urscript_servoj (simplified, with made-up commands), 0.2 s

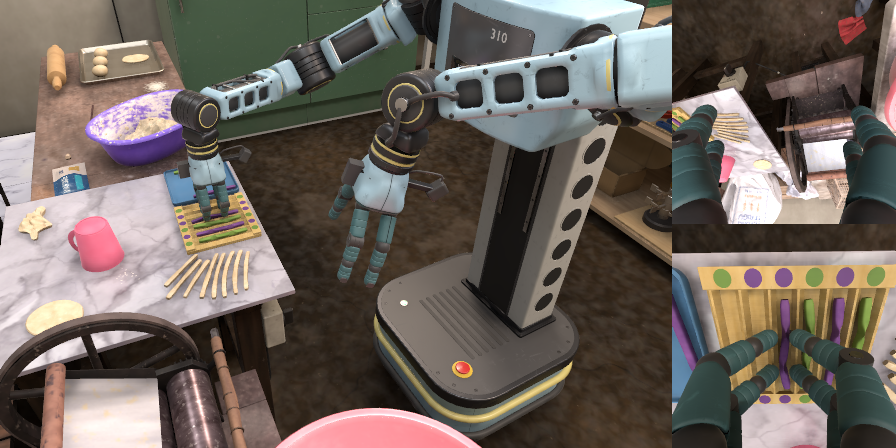R joints 53 30 -49 69 53 -95 -59, 567 -240 629, 0 0 -100, 9 100 0, 9, tips 19 -13 131, 19 13 131, -19 13 131, -19 -13 131. L joints -44 131 45 122 98 -55 -49, 471 172 800, 31 -13 -94, 38 92 0, 112, tips 19 66 131, 19 -66 131, -19 -66 131, -19 66 131. Torso joints 487. Base. Camera 749 654 1259, -37 -70 -61, -88 47 -1
right: servoj([0.9246, 0.5166, -0.8535, 1.2023, 0.9283, -1.6548, -1.0324])
right: rq_move(234)
right: set_thumb([0.019, -0.013, 0.131])
right: set_index([0.019, 0.013, 0.131])
right: set_middle([-0.019, 0.013, 0.131])
right: set_ring([-0.019, -0.013, 0.131])
left: servoj([-0.7709, 2.2836, 0.7931, 2.1241, 1.7019, -0.9564, -0.8477])
left: rq_move(0)
left: set_thumb([0.019, 0.066, 0.131])
left: set_index([0.019, -0.066, 0.131])
left: set_middle([-0.019, -0.066, 0.131])
left: set_ring([-0.019, 0.066, 0.131])
set_torso([0.487])
set_base([0.000, 0.000, 0.0000])

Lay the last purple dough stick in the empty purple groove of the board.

right: servoj([0.9347, 0.5211, -0.8480, 1.2186, 0.9342, -1.6765, -1.0254])
right: rq_move(233)
right: set_thumb([0.019, -0.012, 0.131])
right: set_index([0.019, 0.012, 0.131])
left: servoj([-0.7710, 2.2841, 0.7933, 2.1236, 1.7028, -0.9570, -0.8481])
set_base([0.000, 0.000, 0.0002])
